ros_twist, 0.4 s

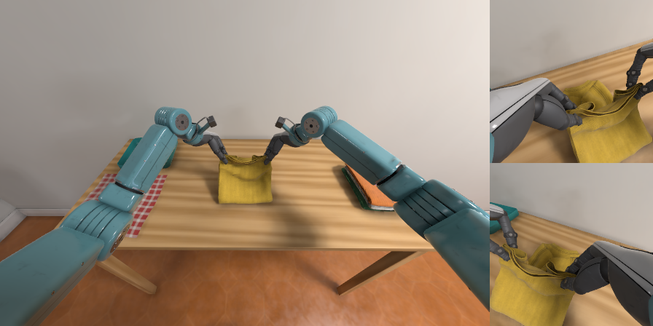R 627 -75 125, -22 50 -84, 97 0 -25, 0, tips 15 36 125, 21 49 125, 5 50 127. L 629 71 125, -23 -50 -83, -97 1 26, 0, tips 15 -36 126, 21 -51 126, 5 -50 125. Base. Head 0 43. Camera 174 0 531, 73 0 -68, 0 -100 0

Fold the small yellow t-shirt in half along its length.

right_twist: {linear: {x: 0.003, y: 0.000, z: -0.002}, angular: {x: 0.00, y: 0.01, z: 0.00}}
right_gripper: {position: 0.000}
right_thumb: {thumb_x: 0.000, thumb_y: 0.000, thumb_z: 0.000}
right_index: {index_x: 0.000, index_y: 0.000, index_z: 0.000}
right_middle: {middle_x: 0.000, middle_y: 0.000, middle_z: 0.000}
left_twist: {linear: {x: 0.003, y: 0.000, z: -0.002}, angular: {x: 0.00, y: 0.01, z: -0.01}}
left_gripper: {position: 0.000}
left_thumb: {thumb_x: 0.000, thumb_y: 0.000, thumb_z: 0.000}
left_index: {index_x: 0.000, index_y: 0.000, index_z: 0.000}
left_middle: {middle_x: 0.000, middle_y: 0.000, middle_z: 0.000}
cmd_vel: {linear: {x: 0.000, y: 0.000}, angular: {z: 0.000}}
head: {pan: 0.00, tilt: 0.00}
